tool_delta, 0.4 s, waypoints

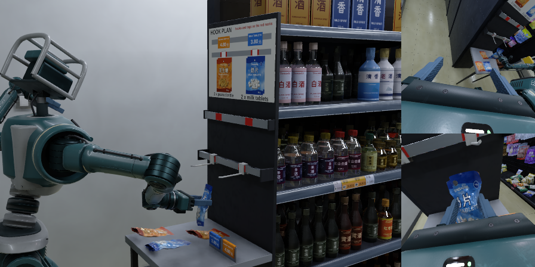R 14 465 1488, 87 18 45, 46 -1 -89, 46. L -635 164 1910, 87 49 2, 18 -29 -94, 110. Base. Camera 649, 0 15 99, 100 0 0

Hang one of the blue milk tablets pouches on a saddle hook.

R540553495497526501499 L500500500 B500500500
